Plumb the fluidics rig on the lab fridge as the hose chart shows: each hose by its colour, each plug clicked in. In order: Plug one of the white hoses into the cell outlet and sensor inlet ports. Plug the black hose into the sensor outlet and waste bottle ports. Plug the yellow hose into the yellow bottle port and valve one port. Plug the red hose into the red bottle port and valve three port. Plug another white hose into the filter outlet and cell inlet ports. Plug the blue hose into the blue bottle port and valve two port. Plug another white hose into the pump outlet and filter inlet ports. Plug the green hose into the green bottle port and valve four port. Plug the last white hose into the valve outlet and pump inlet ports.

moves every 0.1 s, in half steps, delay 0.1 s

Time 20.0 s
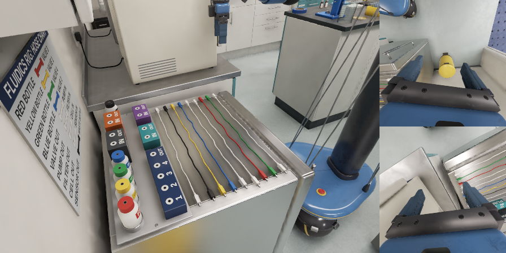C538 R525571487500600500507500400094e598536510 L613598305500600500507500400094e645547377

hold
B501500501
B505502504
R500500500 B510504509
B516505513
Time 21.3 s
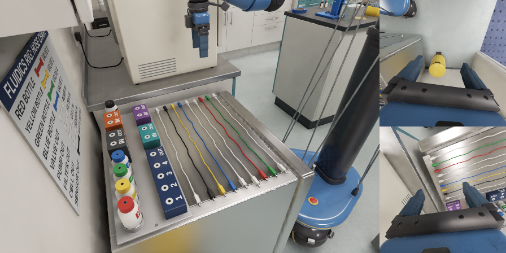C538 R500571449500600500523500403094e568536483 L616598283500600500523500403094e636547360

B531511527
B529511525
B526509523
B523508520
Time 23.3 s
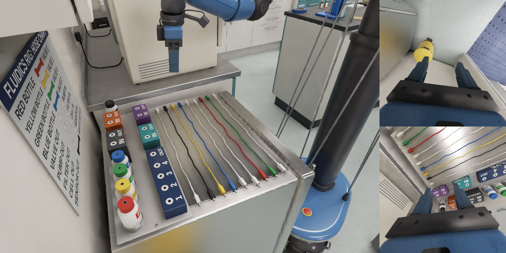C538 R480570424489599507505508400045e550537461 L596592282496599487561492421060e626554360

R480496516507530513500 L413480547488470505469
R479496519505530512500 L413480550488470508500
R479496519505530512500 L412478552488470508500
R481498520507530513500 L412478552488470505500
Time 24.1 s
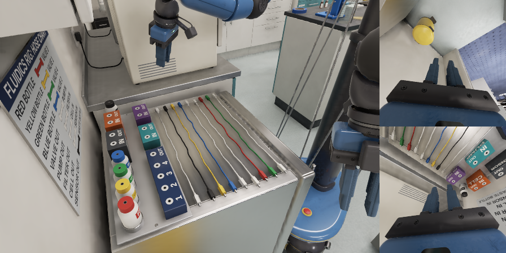C538 R470569432478594526455513412023e548535460 L554582305499594466592487462023e612555373

R481498518504530513500 L413478550488470505500
R479498519504530513500 L414478549488470505500
R479496519507530513500 L413480550487470507500
R479496519507530513500 L413480550487470507500
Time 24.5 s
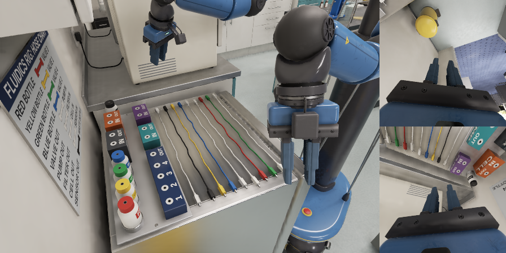C538 R466569436476590535434511425023e546532459 L535577316505590457598488486023e599550375

R479498519505528512500 L414478549490472507500
R478498517505528512500 L413478547490472507500
R481498518507530513500 L413478547487470507500
R481496518507530513500 L413478550487470507500
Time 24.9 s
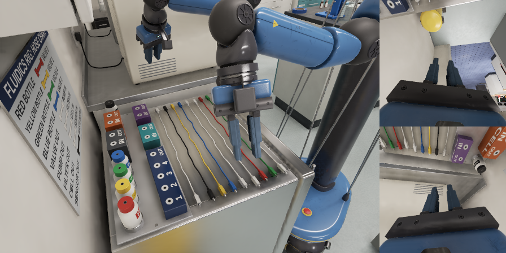C538 R461568440476586545418507443023e542527457 L515573327511586451599493510023e583540378

R481496518505528512500 L416478550490470507500
R481496518504526510500 L422480545490474507500
R484498515504524510500 L430484540490478507500
R490498509504518507500 L451488529493484504500
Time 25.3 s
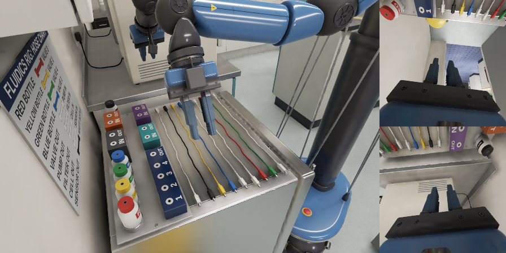C538 R457568444479583552409502459023e538522456 L499569336518583447596498529023e569527381

R496498504501508504500 L477492513497492503500
L496498504
R503498500500500500500
hold
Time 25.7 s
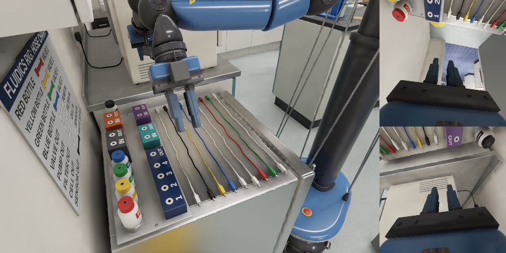C538 R456568445480582554406500465023e536518455 L494568339520582446594500534023e562517383

hold
hold
R499504501 L499502501
R500510500e500510500 L500510500e496506498
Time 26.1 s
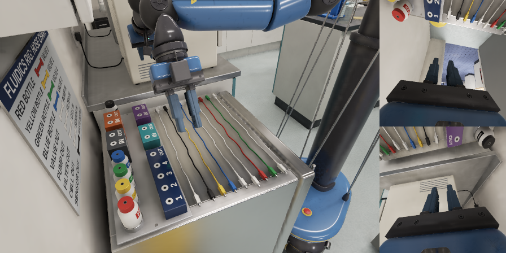C538 R456568445480582554406500465023e536518455 L494568339520582446594500534023e562517383

R500520500e500524500 L500520500500498500500e497518500
R501530499e500536500 L501530499e499532499
R500538500e500540500 L500540500e500540500
R500548500e500542500 L500548500e500542500
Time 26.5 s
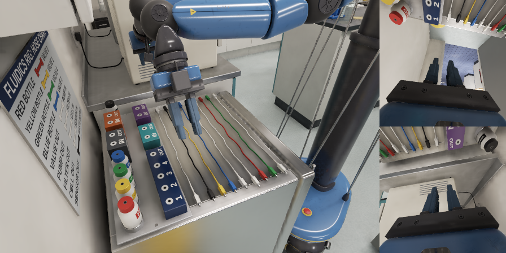C538 R456575445480582554406500465023e536525455 L494575339520582446594500535023e561524383

R500554500e500542500 L500552500e500540500
R500546500e500540500 L500546500e500540500
R501538501e500540500 L500540500e500542500
R501538501e500542500 L501538501e500542500
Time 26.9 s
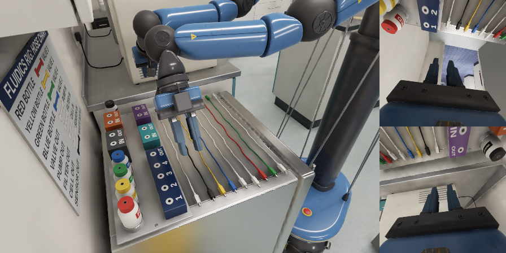C538 R456585445480582554406500465023e536532455 L494585339520582446594500535023e561530383

R501540501e500542500 L501540501e500542500
R500540500e500540500 L500540500e500542500
R500542500e500542500 L500540500e500542500
R501540499e500542500 L500540500e500542500
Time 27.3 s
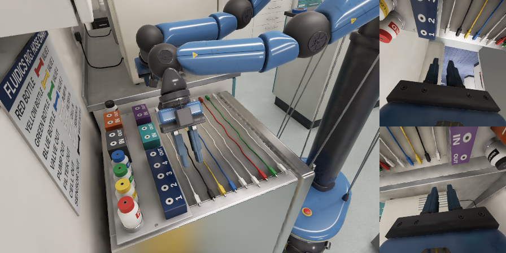C538 R456594445480582554406500465023e536542455 L494594339520582446594500535023e561540383

R501540499e500542500 L501542499e500542500
R500540500e500540500 L501540499e500542500
R501542501e500540500 L501542501e500542500
R501540501e500540500 L501540501e500540500
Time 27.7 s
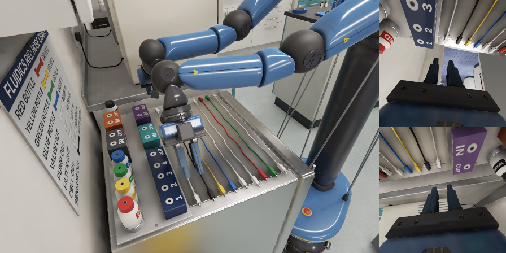C538 R456604445480582554406500465023e536551455 L494603339520582446594500535023e561549383

R500536500e500540500 L500536500e500540500
R500536500e500540500 L500536500e500542500
R500538500e500540500 L500538500e500540500
R500540500e500540500 L500540500e500540500
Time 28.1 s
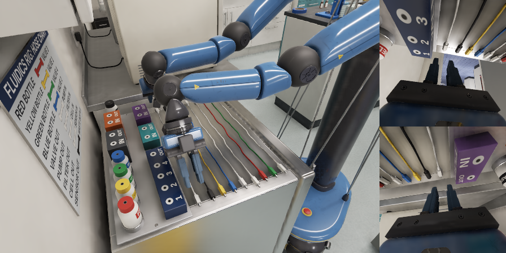C538 R456612445480582554406500465023e536560455 L494612339520582446594500535023e561558383

R500534500e500542500 L500534500e500542500
R501522501e500538500 L500524500e501538499
R501512501e500522500 L500510500e500520500
L503502500
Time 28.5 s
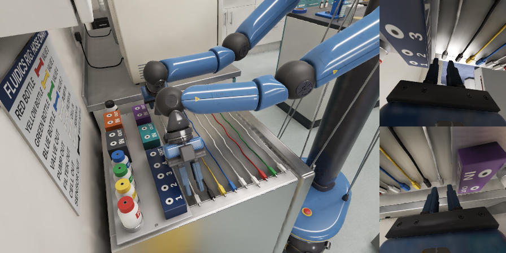C538 R456619445480582554406500465023e536570455 L494619339520582446594500535023e561568383

hold
hold
R501500499
hold
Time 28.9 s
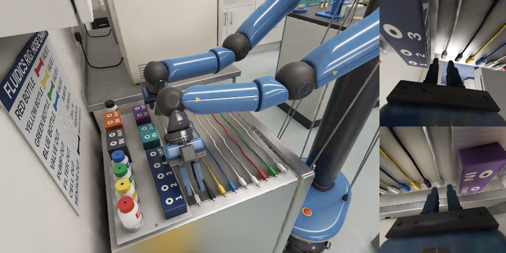C538 R456619445480582554406500465023e536570455 L494619339520582446594500535023e561568383

R500504500 L500504500
R503510500500502500500 L504512502500502500500
R504516499 L506518500
R504522499 L507522499
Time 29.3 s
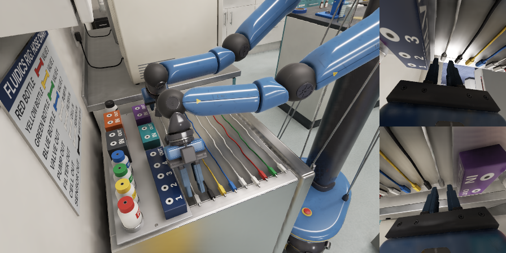C538 R456621445481582554406500466023e536569455 L495621339520582446594500534023e562569383

R503522500 L504522499
R501520499 L503520500
R500512500 L501514501
hold
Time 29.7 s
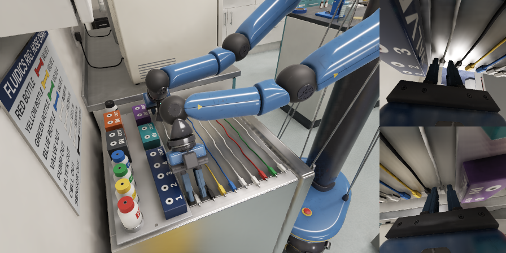C538 R457625444481582554406500466023e536569455 L495625339520582446594500534023e562570383

R500502500
R500502500 L500502500
R500502500500500500477 L500502500500502500477
hold
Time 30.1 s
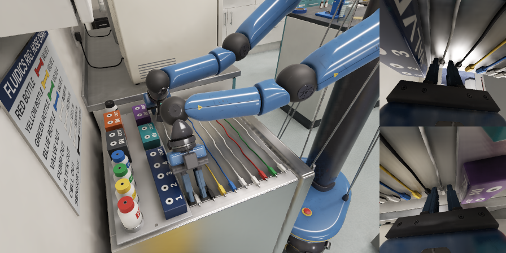C538 R457625445481582554406500466023e536569455 L495626339520582446594500534023e562570383

hold
hold
hold
hold
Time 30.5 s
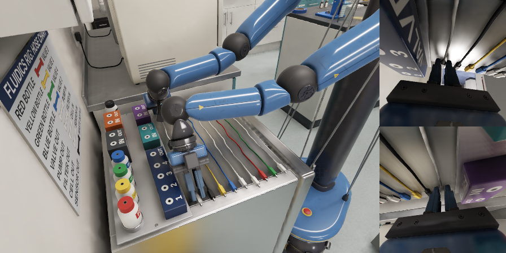C538 R457625445480582554406500466014e536569455 L496626339519582446594500533013e563571383

hold
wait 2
R500486497490506501500 L497486500507494507500
R502470496479510503500 L496470504515488516500
R499456499473512503500 L494456511519486521500
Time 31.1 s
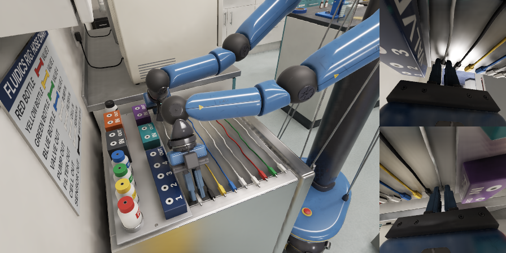C538 R457624444481584552405499468013e536570456 L495625339518583448594501535013e563571382

R497448500469514504500 L492450518520484525500
R493446501467516506500 L486444521522482526500
R490446504467516503500 L483444523523482525500
R487444507467516503500 L479444527523484525500
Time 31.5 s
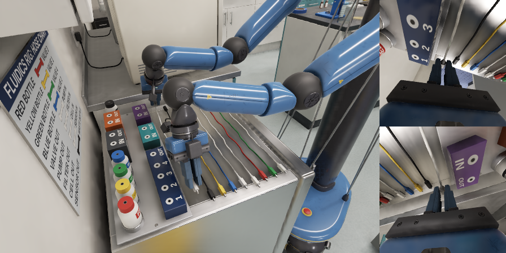C538 R456614444482593533403488479013e536574461 L493614342507593463587512547013e566574380

R486444505467516503500 L478444529520484525500
R486444505466516504500 L478444529520482525500
R486444508466516504500 L479444527523482525500
R487446507467514503500 L478446529523484525500
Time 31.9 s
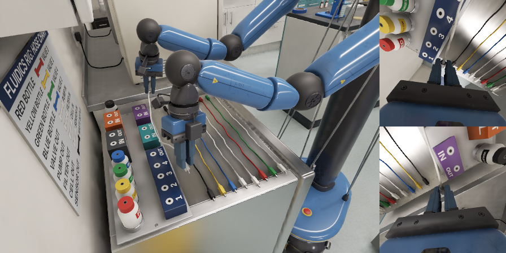C538 R452600445482598507402482497013e531573469 L487600349490598481575520563013e565573377

R487450504469514504500 L477450532522484526500
R486456505467516506500 L476456536522484526500
R486458508466516504500 L476460539523484525500
R487462507466514504500 L474460540523484525500
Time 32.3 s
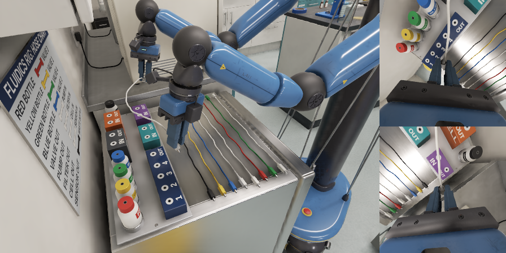C538 R449589446478596485403480514013e529572476 L482589357472596495562522575013e566573376

R486464505466514504500 L473462541522484526500
R484466501466516504500 L470464541522482526500
R480466494466516504500 L463466542522482526500
R470472473469514504500 L446474539522484526500
